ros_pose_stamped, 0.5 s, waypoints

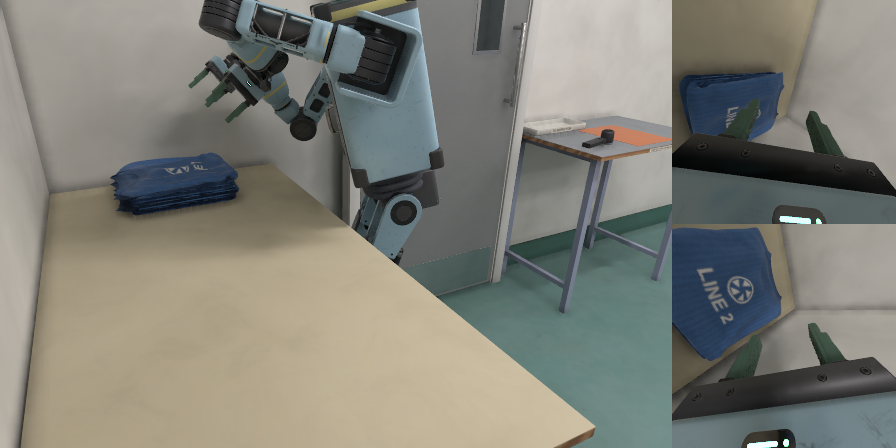R 495 -236 303, 76 30 -59, 54 22 81, 66. L 406 -23 296, 73 24 -64, 60 23 77, 66. Base. Camera 184 1405 572, -7 -91 -41, -100 7 0
right_pose: {position: {x: 0.4945, y: -0.2360, z: 0.3031}, orientation: {x: 0.499, y: 0.737, z: 0.375, w: 0.258}}
right_gripper: {position: 0.0658}
left_pose: {position: {x: 0.4060, y: -0.0228, z: 0.2959}, orientation: {x: 0.519, y: 0.741, z: 0.342, w: 0.253}}
left_gripper: {position: 0.0660}
base: {forward: 0.0000, left: 0.0000, turn_left: 0.000}

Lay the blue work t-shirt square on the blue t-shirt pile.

right_pose: {position: {x: 0.5099, y: -0.2226, z: 0.3274}, orientation: {x: 0.496, y: 0.739, z: 0.377, w: 0.256}}
right_gripper: {position: 0.0698}
left_pose: {position: {x: 0.4218, y: -0.0070, z: 0.3215}, orientation: {x: 0.516, y: 0.747, z: 0.342, w: 0.243}}
left_gripper: {position: 0.0700}
base: {forward: -0.0001, left: 0.0000, turn_left: 0.000}
